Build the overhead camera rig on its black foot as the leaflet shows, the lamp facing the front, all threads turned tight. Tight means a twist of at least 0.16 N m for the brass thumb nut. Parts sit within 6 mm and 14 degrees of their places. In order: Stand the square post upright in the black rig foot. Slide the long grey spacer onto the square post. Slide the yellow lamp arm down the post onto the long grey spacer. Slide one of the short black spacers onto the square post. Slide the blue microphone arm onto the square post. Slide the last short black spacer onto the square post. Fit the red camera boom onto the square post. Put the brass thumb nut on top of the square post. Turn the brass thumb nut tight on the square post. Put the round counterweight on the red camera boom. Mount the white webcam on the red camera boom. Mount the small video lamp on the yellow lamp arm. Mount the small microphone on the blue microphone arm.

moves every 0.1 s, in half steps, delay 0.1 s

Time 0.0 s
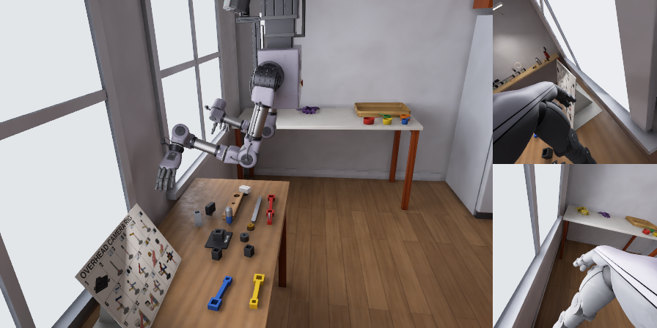C522 R445654767465593512544505589096t515488623i526605624m505606625r484606622l460602603e521639711 L403655582483598498523506597096t515512623i526395624m505394625r484394622l460398603e494637605

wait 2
Lr501511501l500502501
Lr504542494l505524507
Lr505563467l511553495
Lr504552447l512561467
Lr501524457l507540453
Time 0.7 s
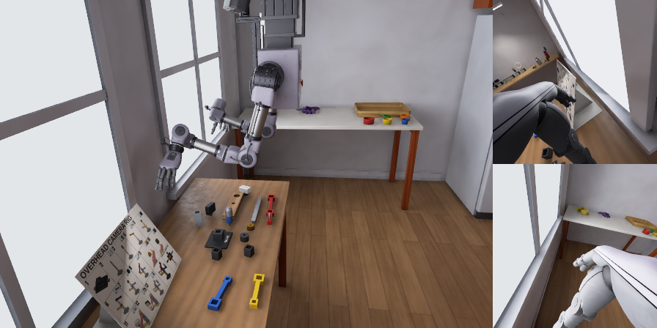C522 R445654767465593511544505589096t515488623i526605624m505606625r484606622l460602603e521639710 L403655582483598498523506597096t515512623i526395624m505394625r488436614l466424610e494637605

Lr500504478l502511465
Lr500501493l499498484
Lr500500495l500499494
Lr500499496
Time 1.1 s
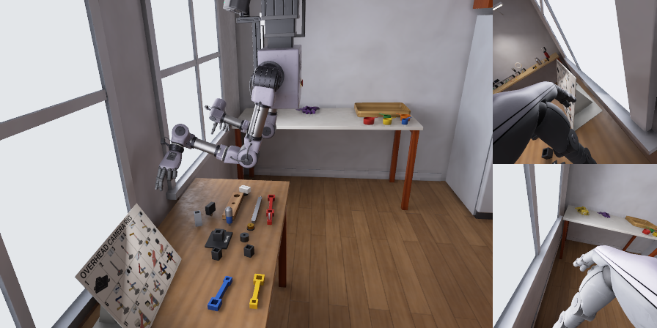C522 R445654767465593511544505589096t515488623i526605624m505606625r484606622l460602603e521639711 L403655582483598498523506597096t515512623i526395624m505394625r489461570l473462563e494637605

Rr501490501l500498501
Rr504458494l505476507 Ll500500499
Rr505437467l511447495
Rr504448447l512439467
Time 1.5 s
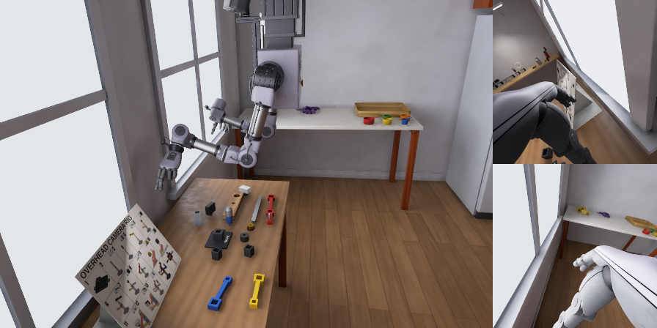C522 R445654767465593512544505589096t515488623i526605624m505606625r485591623l462596606e521639711 L403655582483598498523506597096t515512623i526395624m505394625r489460566l473463560e494637605

Rr501476456l507460453
Rr500496478l502489465
Rr500499493l499502484
Rr500500495l500501494
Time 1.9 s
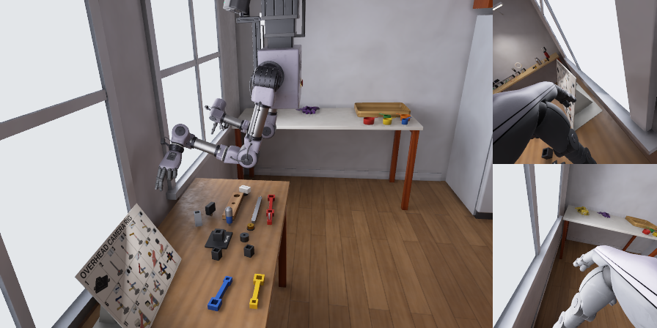C522 R445654767465593512544505589096t515488623i526605624m505606625r489540571l473536566e521639711 L403655582483598498523506597096t515512623i526395624m505394625r489460566l473462560e494637605

R500506500 L500506500
R500520500r500501498e500518500 L500520500e500518500
R500536500l500500499e500536500 L500536500e500536500
R500546500e500546500 L500546500e500546500
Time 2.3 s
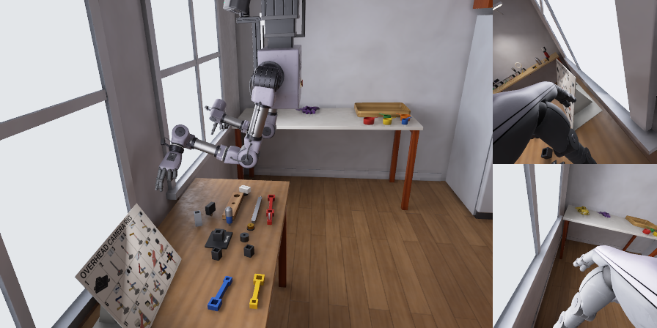C522 R445656767465593512544506589096t515488623i526605624m505606625r489540566l473537560e521640710 L403656582483598498523506597096t515512623i526395624m505394625r489460566l473462560e494638605

R500544500e500544500 L500544500e500544500
R500538500e498544499 L500538500e498544499
R500522500e497528501 L500522500e497528501
R500506500 L500506500
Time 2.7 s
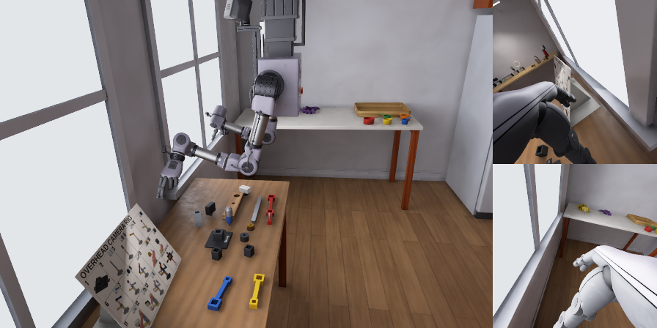C522 R445665767465593512544505589096t515488623i526605624m505606625r489540566l473538560e521649710 L403665582483599498523506597096t515512623i526395624m505394625r489460566l473462560e494648605

hold
hold
hold
R498500499500496500500
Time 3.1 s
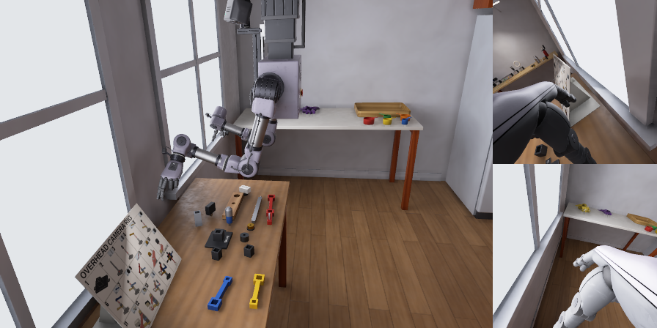C522 R445666767465593511544505589096t515488623i526605624m505606625r489540566l473538560e521651711 L403666581483598498523506597096t515512623i526395624m505394625r489460566l473462560e494649605

R498498499500490500500
R498494499499480502500
R498492499501472503500
R498490499501466503500
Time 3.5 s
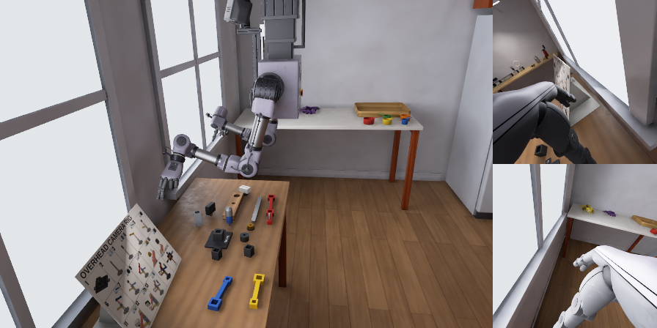C522 R445665766464593509538506592096t515488623i526605624m505606625r489540566l473538560e522651711 L403666581483598498523506597096t515512623i526395624m505394625r489460566l473462560e494649605

R499490497499462502500
R498488499498460504500
R496490498500460504500
R496490498500460504500
